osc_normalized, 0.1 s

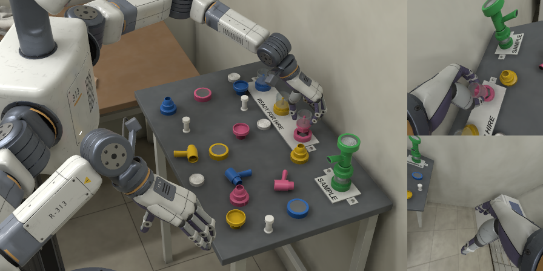R 400 -330 319, 0 0 -100, 100 0 0, 96, tips 15 -12 123, 21 106 124, 4 106 125, -13 107 122, -28 104 102. L 641 321 77, 0 0 -100, -98 18 0, 35, tips 16 -20 124, 24 -69 126, 7 -70 125, -10 -43 55, -22 -42 51. Base. Camera 561 -1046 1186, -11 74 -66, 99 14 -1

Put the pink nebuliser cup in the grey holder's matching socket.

[0.000, 0.000, 0.000, 0.000, 0.000, 0.000, -1.00, 0.000, 0.000, 0.000, 0.000, 0.000, 0.000, 0.000, 0.000, 0.000, 0.000, 0.000, 0.000, 0.000, 0.000, 0.000, 0.001, -0.011, -0.002, 0.000, 0.000, 0.000, 0.58, 0.000, 0.000, 0.000, 0.000, 0.000, 0.000, 0.000, 0.000, 0.000, 0.000, 0.000, 0.000, 0.000, 0.000, 0.000, 0.000, 0.000, 0.000]
